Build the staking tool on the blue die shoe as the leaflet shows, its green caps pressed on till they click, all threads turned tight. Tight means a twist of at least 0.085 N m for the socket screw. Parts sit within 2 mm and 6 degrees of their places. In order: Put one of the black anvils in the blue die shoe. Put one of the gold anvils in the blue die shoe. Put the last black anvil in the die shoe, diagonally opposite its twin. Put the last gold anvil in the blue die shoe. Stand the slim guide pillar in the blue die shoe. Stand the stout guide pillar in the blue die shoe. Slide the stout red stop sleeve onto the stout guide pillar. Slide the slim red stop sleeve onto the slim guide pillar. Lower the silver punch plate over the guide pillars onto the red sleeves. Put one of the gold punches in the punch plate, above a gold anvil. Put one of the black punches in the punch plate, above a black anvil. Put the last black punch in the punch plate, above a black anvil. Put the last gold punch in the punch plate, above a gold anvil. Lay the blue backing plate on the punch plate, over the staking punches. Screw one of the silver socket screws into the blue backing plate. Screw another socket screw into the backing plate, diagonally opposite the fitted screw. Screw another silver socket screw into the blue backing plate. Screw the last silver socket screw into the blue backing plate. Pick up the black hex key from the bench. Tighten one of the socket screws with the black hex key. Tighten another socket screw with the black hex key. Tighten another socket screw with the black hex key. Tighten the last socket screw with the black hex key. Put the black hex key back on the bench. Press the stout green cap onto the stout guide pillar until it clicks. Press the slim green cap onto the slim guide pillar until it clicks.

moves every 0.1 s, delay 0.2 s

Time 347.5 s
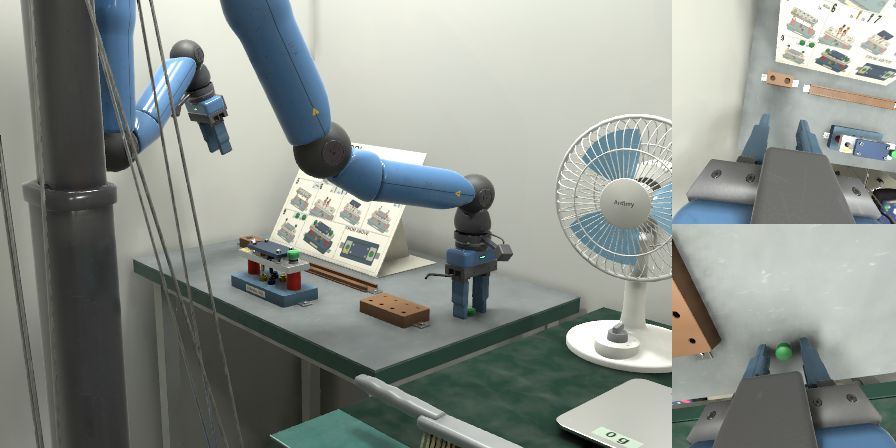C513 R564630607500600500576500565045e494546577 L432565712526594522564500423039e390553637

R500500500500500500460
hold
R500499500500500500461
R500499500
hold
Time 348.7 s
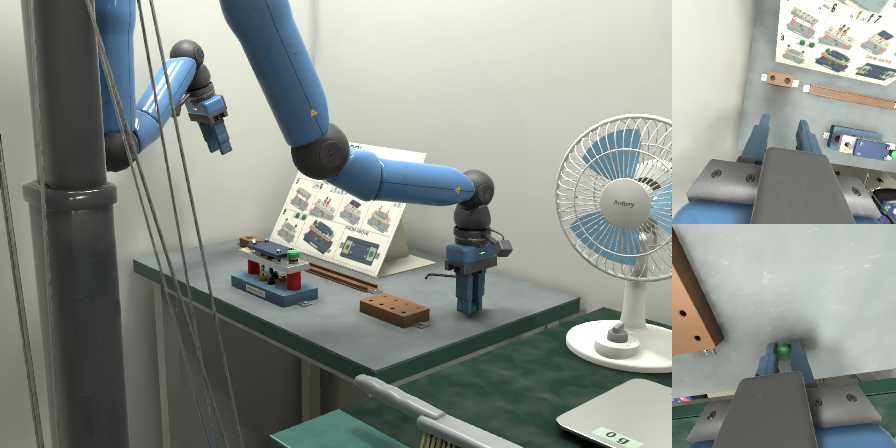C513 R563627608500600500576500565021e494546576 L432565712526594522564500423039e390553637

R458481519
R454486520
R453489521
R454489521
R454489521
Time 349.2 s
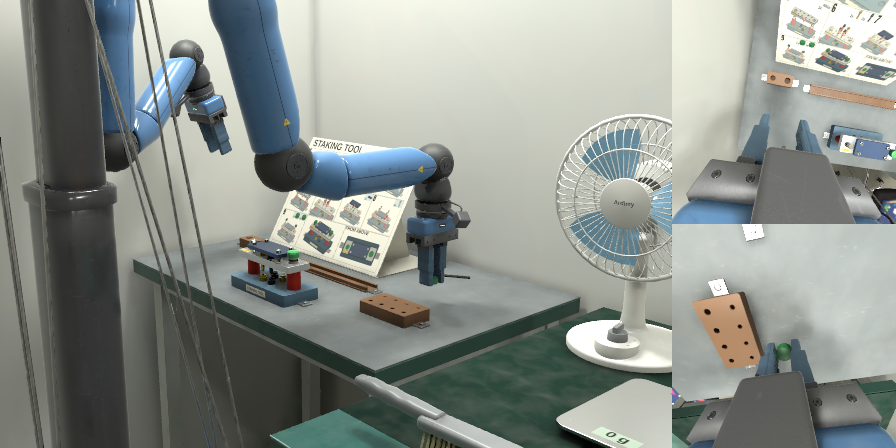C513 R544616617501600500576500565021e479551573 L432565712526594522564500423039e390553637

R453490521
R453489521
R453489521
R453489521
R454489521
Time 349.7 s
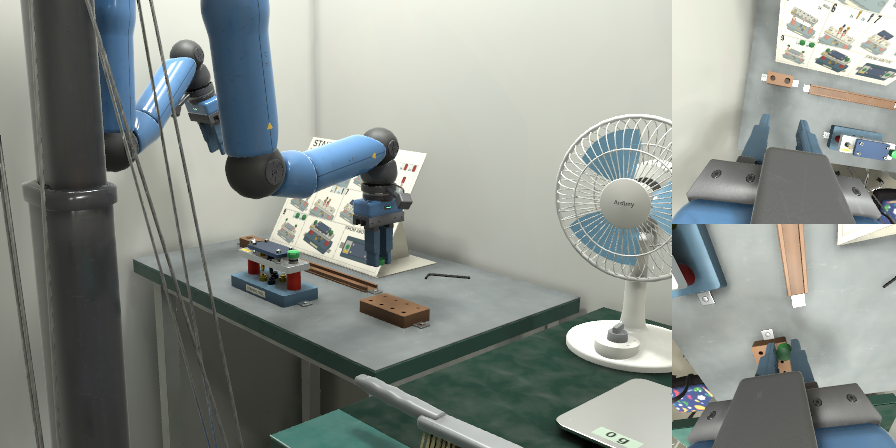C513 R521610627501600500576500565021e467553568 L432565712526594522564501423039e390553637

R454489522
R453489521
R453489521
R453488521
R454488522
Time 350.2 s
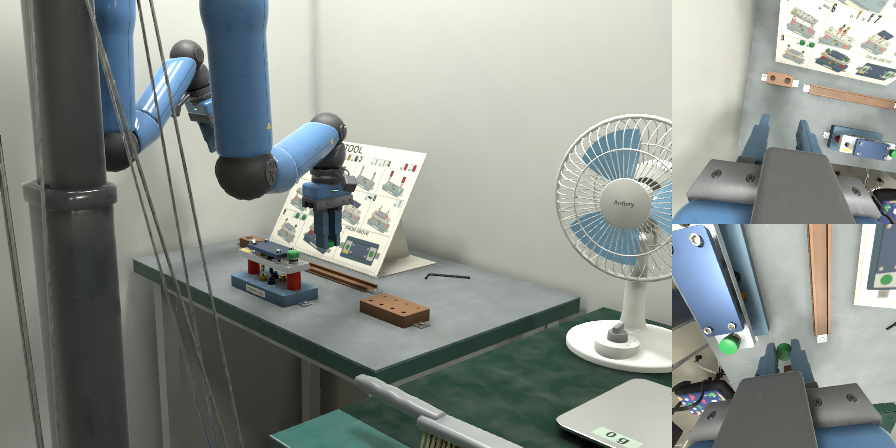C513 R496604639501600500576500565021e464553566 L432565712526594522564501423039e390553637

R454488522
R453489522
R454490521
R457496519
R462504517
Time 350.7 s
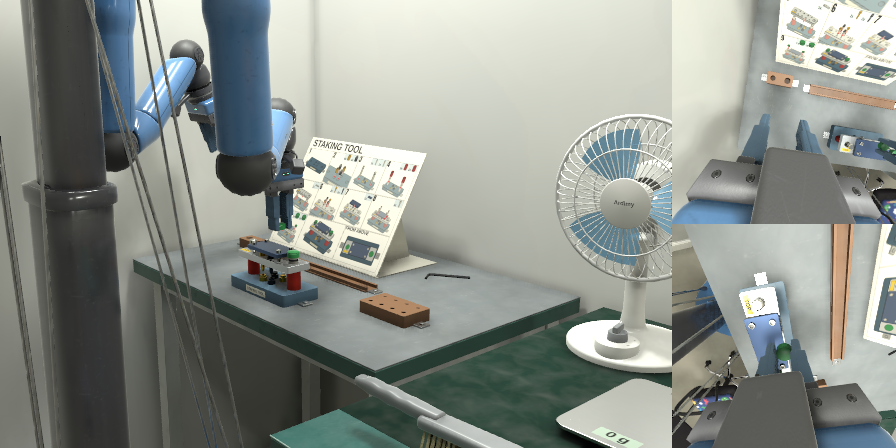C513 R468597652501600500576500565021e463552572 L432565712526594522564501423039e390553637

R477513511
R492519504
R499513500
R501504499
hold
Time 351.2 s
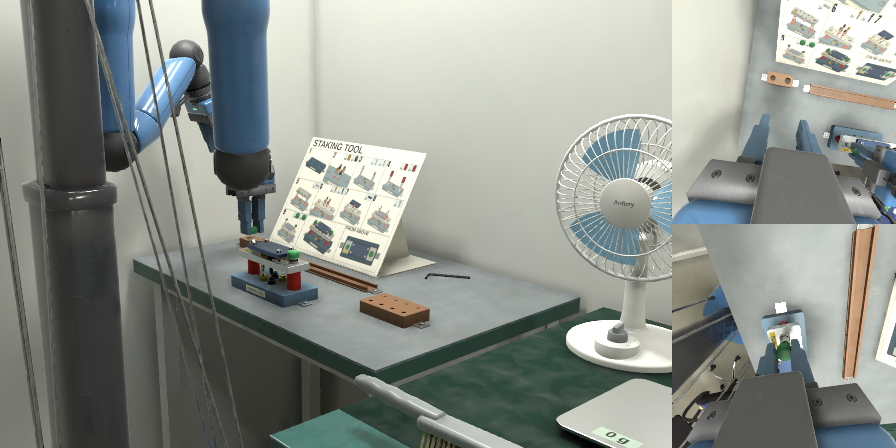C513 R455602658500600500576500565021e461551579 L432565712526594522564500423039e390553637

R500500500
hold
hold
R500504501
R500507501
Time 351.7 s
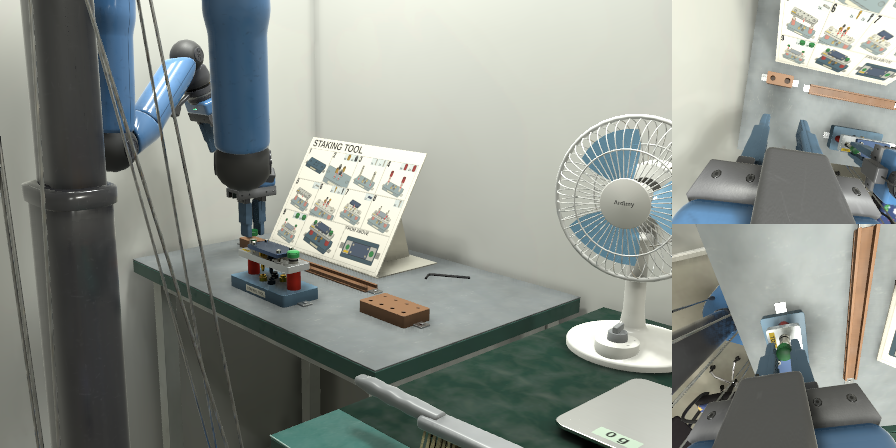C513 R455603657500600500576500565021e461552578 L432565712526594522564500423039e390553637

R500507501
R500506500
R500505500
R500505500
R500505500
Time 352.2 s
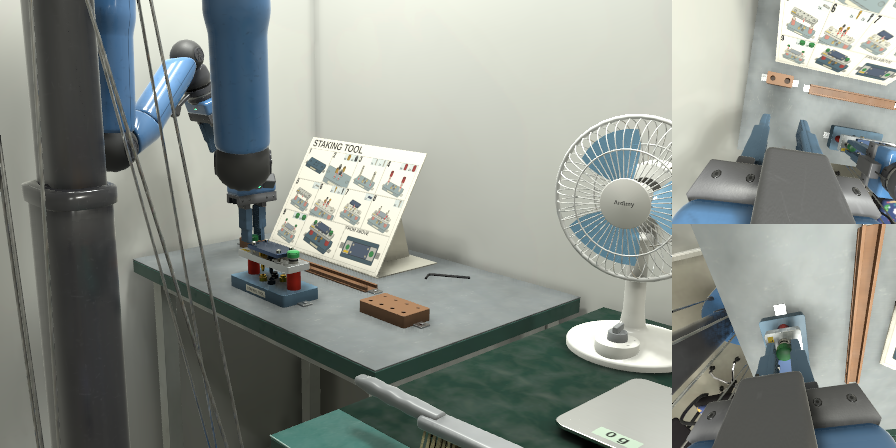C513 R455606658500600500576500565021e461552578 L432565712526594522564500423039e390553637

R500505500
hold
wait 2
R500502499
R500501498500500500510
R500500499500500500508
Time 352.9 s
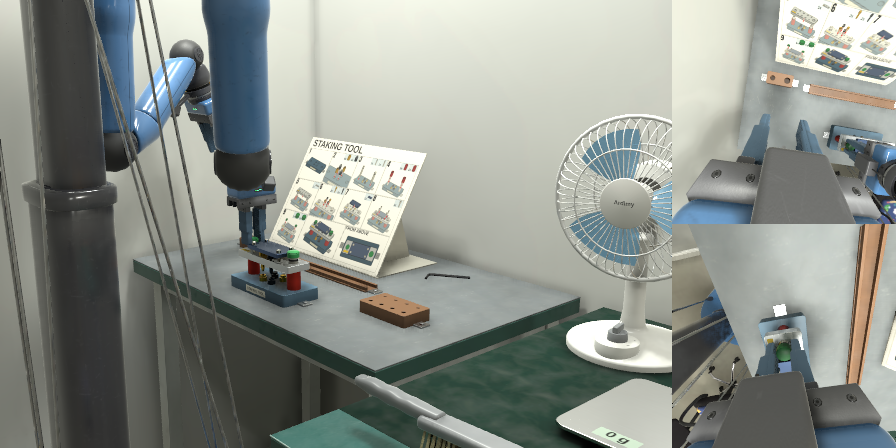C513 R455607658500600500576500565021e461551578 L432565712526594522564501423039e390553637

hold
hold
hold
hold
hold
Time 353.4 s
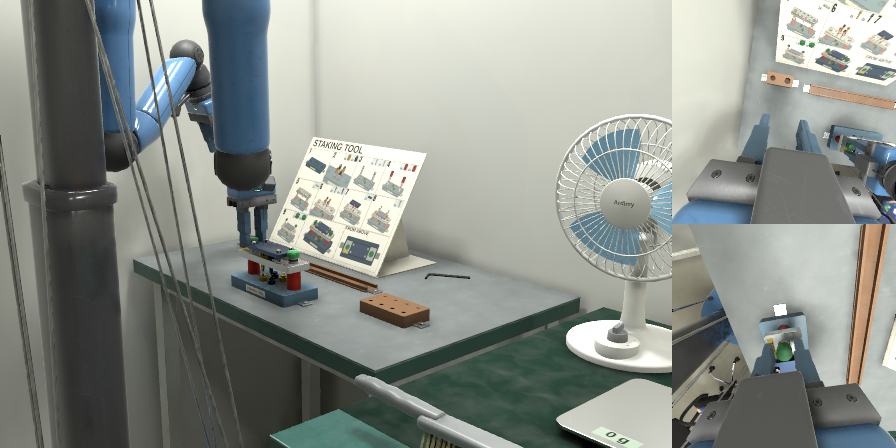C513 R455607658500600500576500565030e461552578 L432565712526594522564500423039e390553637

hold
R500492500
R500484499500500500506
R503476496
R508471491500500500521
R515473482
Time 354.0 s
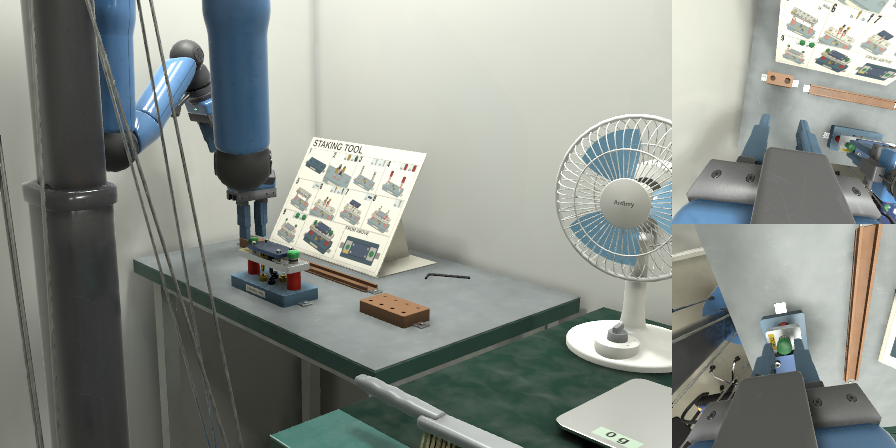C513 R455603657500600500576500565029e461552578 L432565712526594522564500423039e390553637

R521479475
R519485477
R513490483
R507495491
hold
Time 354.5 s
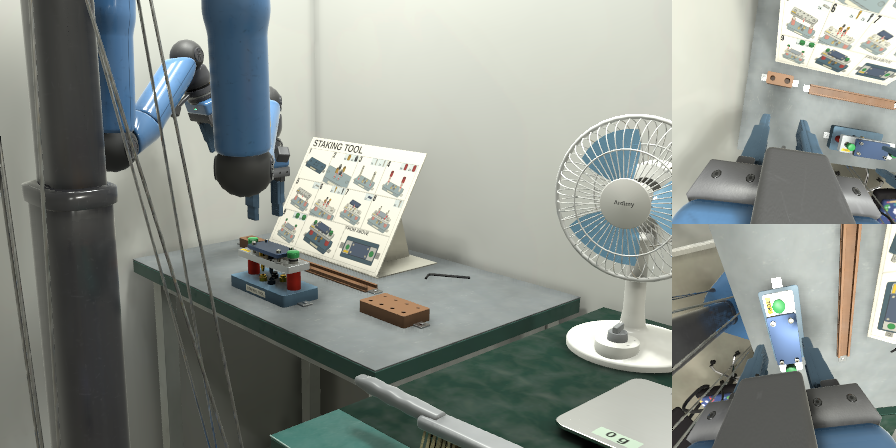C513 R463591648500600501576500565050e462553571 L432565712526594522564500423039e390553637

hold
hold
hold
hold
hold
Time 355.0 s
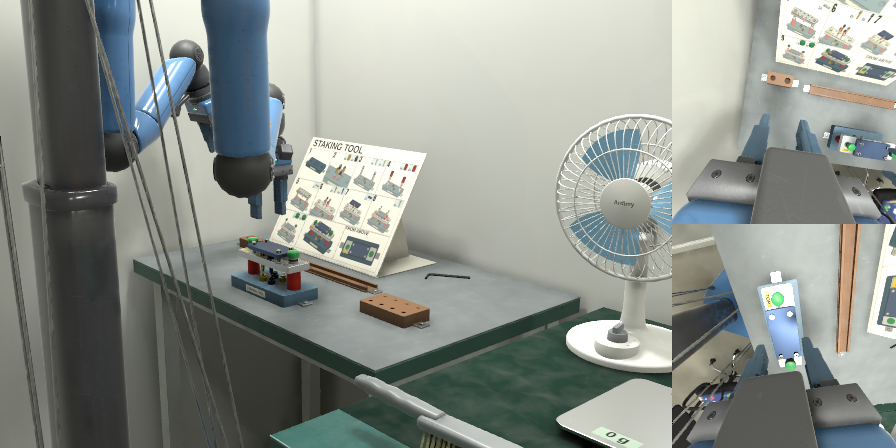C513 R465590646500600500576500565050e462553569 L432565712526594522564500423039e390553637

hold
hold
hold
hold
hold
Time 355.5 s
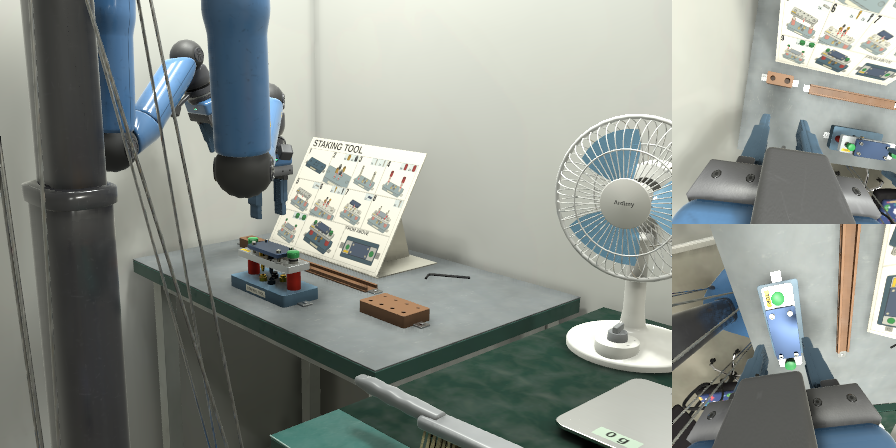C513 R465590646500600500576500565050e463553569 L432565712526594522564500423039e390553637

hold
hold
hold
hold
hold
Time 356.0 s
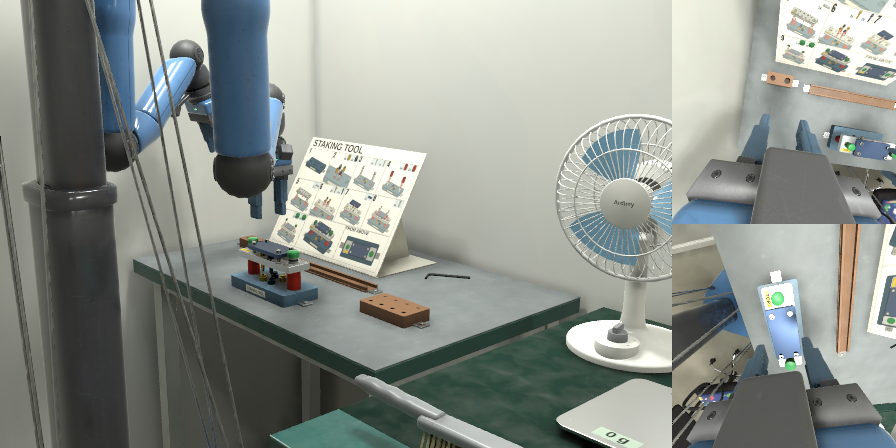C513 R465590646500600500576500565050e462553569 L432565712526594522564500423039e390553637

done
